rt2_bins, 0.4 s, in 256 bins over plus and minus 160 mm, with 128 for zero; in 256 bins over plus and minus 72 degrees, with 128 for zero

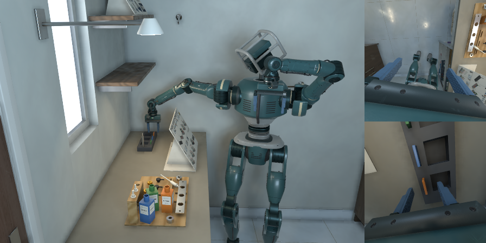R -106 -757 868, -2 -1 -100, 29 -96 0, 58. L 411 68 1261, 0 0 -100, 0 -100 0, 110. Base. Camera 1798 136 1683, -89 -31 -34, -33 94 -1

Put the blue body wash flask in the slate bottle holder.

0 179 124 184 129 128 138 94 128 128 128 128 128 128 0 128 128 128
